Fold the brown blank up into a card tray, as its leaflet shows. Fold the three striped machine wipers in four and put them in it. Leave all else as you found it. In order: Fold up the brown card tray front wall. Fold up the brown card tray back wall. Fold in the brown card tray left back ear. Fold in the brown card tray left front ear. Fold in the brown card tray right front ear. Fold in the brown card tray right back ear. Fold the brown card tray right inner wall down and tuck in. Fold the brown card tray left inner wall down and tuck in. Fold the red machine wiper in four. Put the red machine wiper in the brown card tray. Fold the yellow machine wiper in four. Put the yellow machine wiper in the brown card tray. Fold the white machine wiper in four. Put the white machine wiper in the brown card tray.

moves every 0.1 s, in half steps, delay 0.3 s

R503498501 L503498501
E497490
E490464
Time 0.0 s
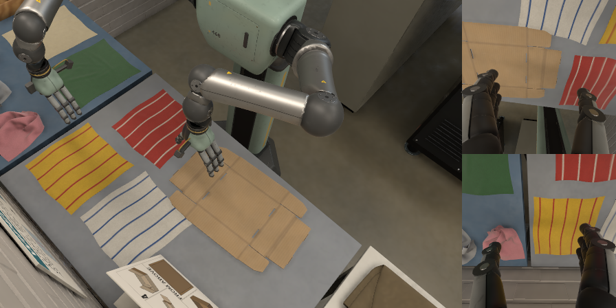C559 R384748436500600501579500438126t500425645i523574647m500574647r477574647e404666505 L499746393500600501421500562126t500576645i523426647m500426647r477426647e569663376

E480431
E472403
E468390
E470396
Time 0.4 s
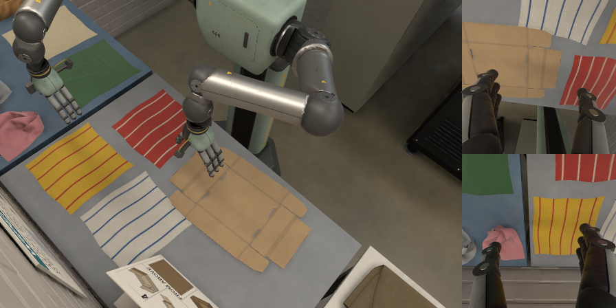C559 R384748436500600501579500438126t500425645i523574647m500574647r477574647e404666505 L499746393500600501421500562126t500576645i523426647m500426647r477426647e569663376

E477421
hold
hold
hold
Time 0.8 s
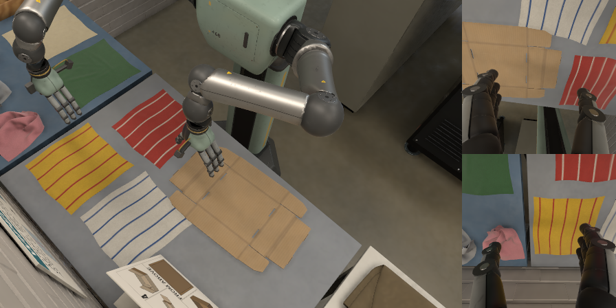C559 R384748436500600501579500438126t500425645i523574647m500574647r477574647e404666505 L499746393500600501421500562126t500576645i523426647m500426647r477426647e569663376

hold
hold
hold
hold
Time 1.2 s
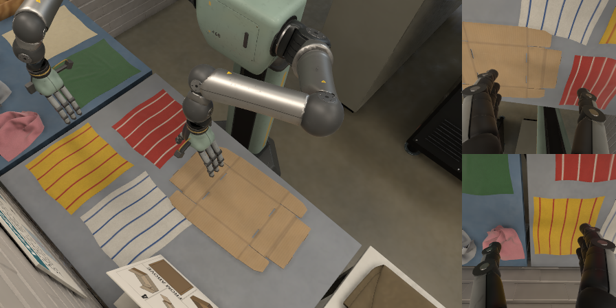C559 R384748436500600501579500438126t500425645i523574647m500574647r477574647e404666505 L499746393500600501421500562126t500576645i523426647m500426647r477426647e569663376

E505507
E520530
E543562
E565593
E577610
E576610
E562589
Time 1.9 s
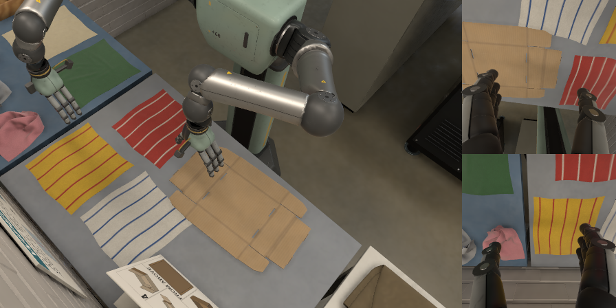C559 R384748436500600501579500438126t500425645i523574647m500574647r477574647e404666505 L499746393500600501421500562126t500576645i523426647m500426647r477426647e569663376

E538555
hold
hold
hold
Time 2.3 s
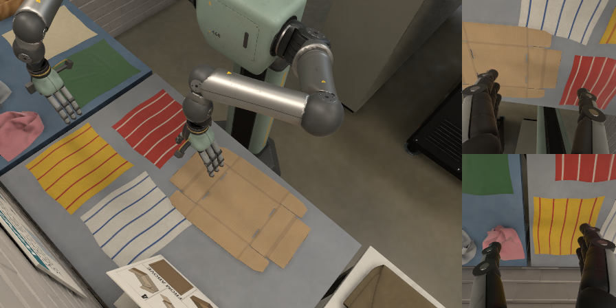C559 R384748436500600501579500438126t500425645i523574647m500574647r477574647e404666505 L499746393500600501421500562126t500576645i523426647m500426647r477426647e569663376

hold
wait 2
B500501500
B500507500
B499518500
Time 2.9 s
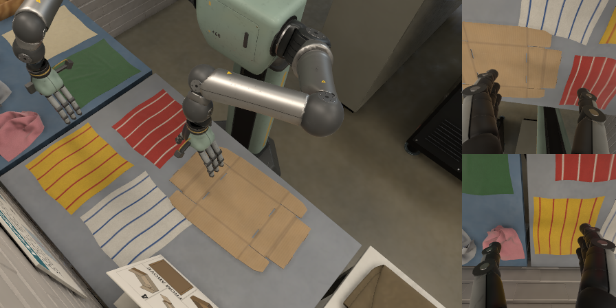C559 R384748436500600501579500438126t500425645i523574647m500574647r477574647e404666505 L499746393500600501421500562126t500576645i523426647m500426647r477426647e569663376

L506500499 B498531500
B498541500
B497551500
B497558500
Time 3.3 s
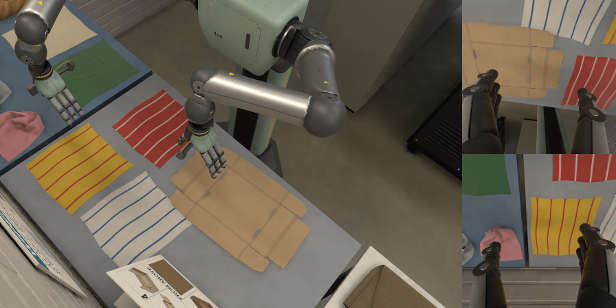C559 R387748434501600500579500438126t500425645i523574647m500574647r477574647e407666503 L502745391501600500421500562126t500576645i523426647m500426647r477426647e572663374

B497563500
B497565500
B497565500
B497562500
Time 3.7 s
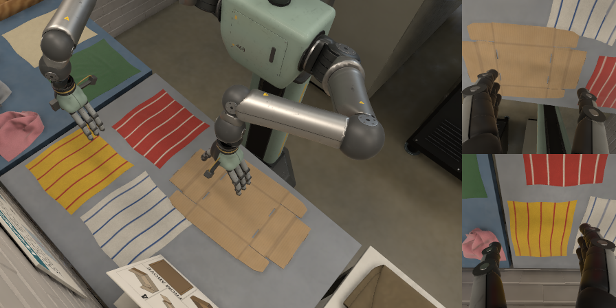C559 R407748420500600501579500438126t500425645i523574647m500574647r477574647e424666491 L522746378500600501421500562126t500576645i523426647m500426647r477426647e589663362

B497557500
B497551500
B498541500
B498530501
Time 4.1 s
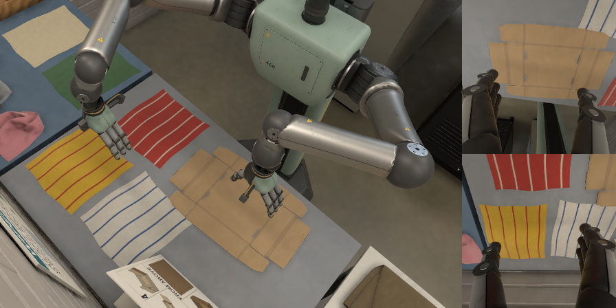C559 R430748404500600501579501438126t500425645i523574647m500574647r477574647e447666475 L544746362500600501421500562126t500576645i523426647m500426647r477426647e611663346

B499519500
hold
hold
hold
